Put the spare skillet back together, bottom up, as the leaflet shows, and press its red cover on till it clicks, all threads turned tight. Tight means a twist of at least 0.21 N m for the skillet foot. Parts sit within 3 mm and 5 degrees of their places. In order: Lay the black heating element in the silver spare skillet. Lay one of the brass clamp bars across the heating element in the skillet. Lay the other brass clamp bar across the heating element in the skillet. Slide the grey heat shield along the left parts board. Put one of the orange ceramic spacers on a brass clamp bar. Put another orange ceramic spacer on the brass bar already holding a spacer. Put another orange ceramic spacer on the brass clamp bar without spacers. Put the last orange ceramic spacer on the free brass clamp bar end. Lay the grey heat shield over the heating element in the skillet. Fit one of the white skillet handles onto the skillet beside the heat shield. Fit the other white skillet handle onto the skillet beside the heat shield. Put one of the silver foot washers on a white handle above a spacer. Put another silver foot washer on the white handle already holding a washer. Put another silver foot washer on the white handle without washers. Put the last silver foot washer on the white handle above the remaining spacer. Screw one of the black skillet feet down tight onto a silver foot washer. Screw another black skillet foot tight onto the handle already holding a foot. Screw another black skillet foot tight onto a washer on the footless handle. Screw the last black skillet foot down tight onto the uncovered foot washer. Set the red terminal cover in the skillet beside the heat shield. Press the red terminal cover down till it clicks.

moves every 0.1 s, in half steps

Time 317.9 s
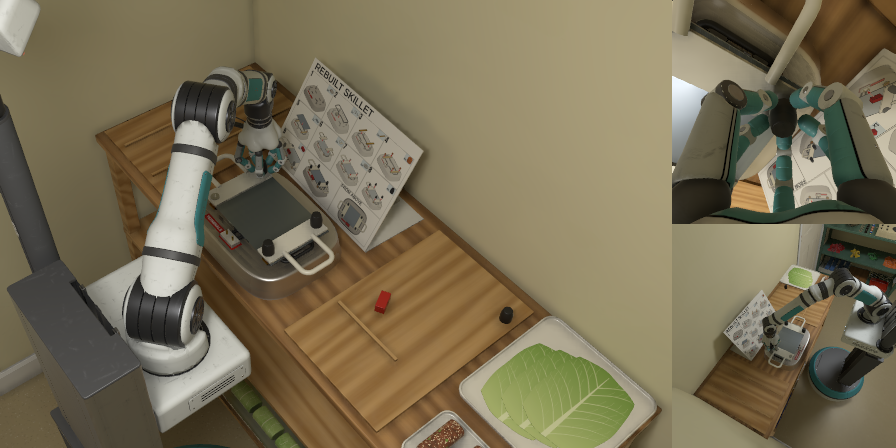C549 R468860611500600500592500538032t500476645i523492646m514520646r486520646l477493646e452743525

R499496497500398500500t500499501r499501501
R500496496500398500500
R500498496498398499500
R499498497498398499500
R499498497500398500500
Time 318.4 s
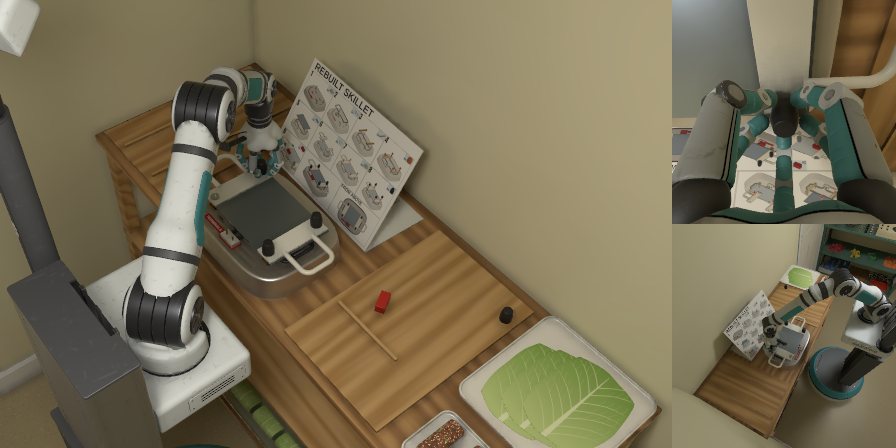C549 R468860610500600500519500598034t500475646i523492646m515521647r485520647l476493647e452743525

R499498497500398500500
R499498497500400500500
R499498497500400500500
R501496498500398500500
R501496498500398500500
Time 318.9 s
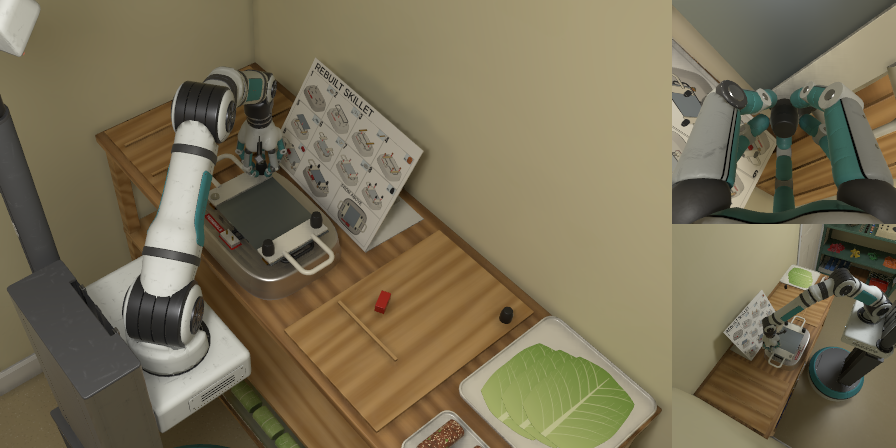C549 R468860611500600500437500578034t500475646i523492646m515521647r485520647l476493647e452743525

R499498497500398500500
R499498497500398500500
R499498497500398500500
R500496496500398500500
R500496496500398500500
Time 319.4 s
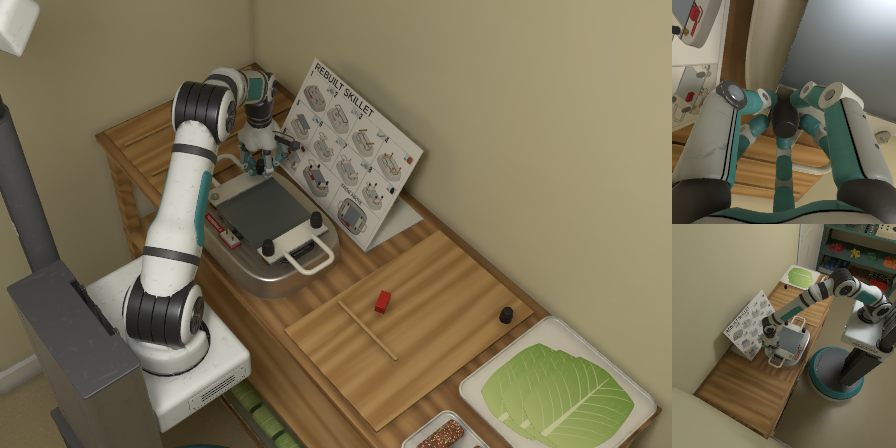C549 R468860611500600500400500490034t500475646i523492646m515521647r485520647l476493647e452743525

R499498497500400500500
R499498497500400500500t500502500i498501500m498497500r502497500l503501500
R499498497500398500500t500505500i496501500m497496500r503495500l505501500
R499496497500414500500m497495500r503495500l505501500
R499496497502454501500t500505500i496501500m497495499r504495499l505502499
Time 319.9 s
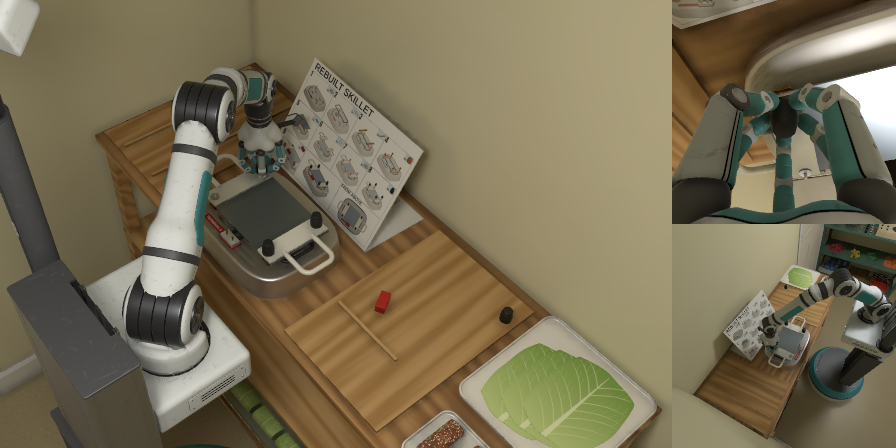C549 R468860611500600499456500410028t500478647i521493646m513518647r486517648l479493647e452743525

Rt500501500i500501500m499498499r502498499l502501499
Rt500506497i492503496m494491495r507492495l509504495
Rt500513493i483506490m489484489r513484488l518507489
R501498498500516500500t500518489i476508484m484478483r517478482l525509483
R502498497500556500500i477507485r516478483l524509484
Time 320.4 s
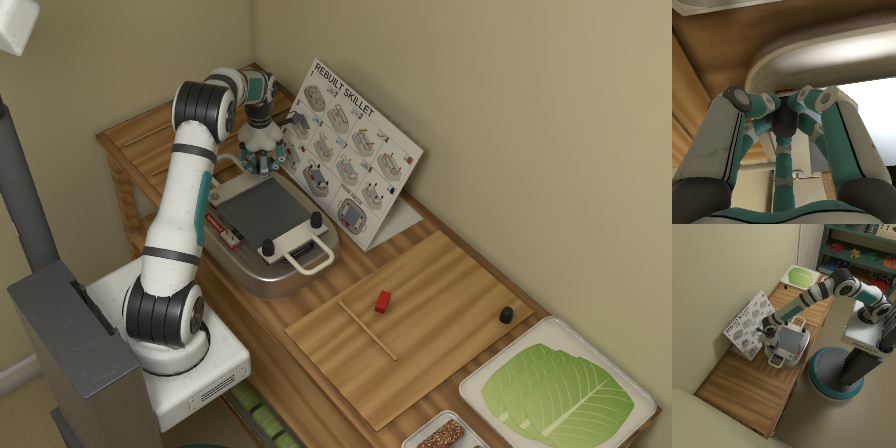C549 R468860611500600500457500410024t500480646i519494645m512517646r488517647l481494646e452743525

R500496496501590498500i478507486l524508485
R499496497500600500500t500516491l524507485
R499496497500602500500
R499496497500602500500
R499496497500602500500
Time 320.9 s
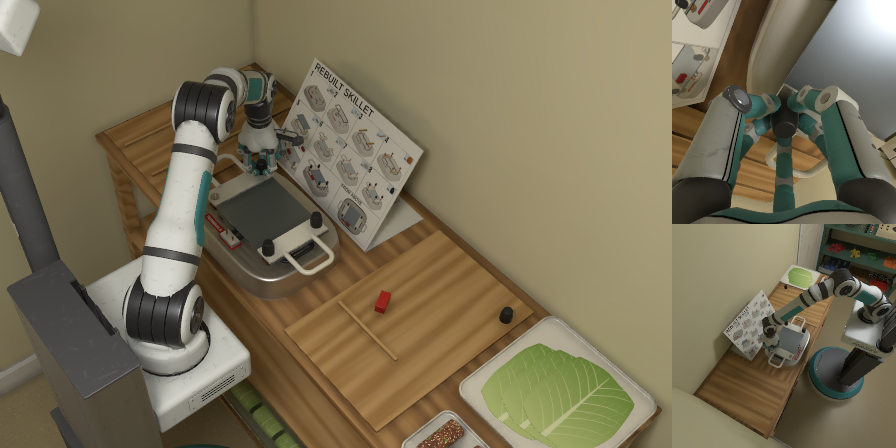C549 R468860611500600500402500480024t500481646i519493645m512516646r489516647l482494646e452743525

R499496497500602500500
R499496497503602499500
R499496497503602499500
R501496498500602500500i478508486r514477484
R501496498499602502500
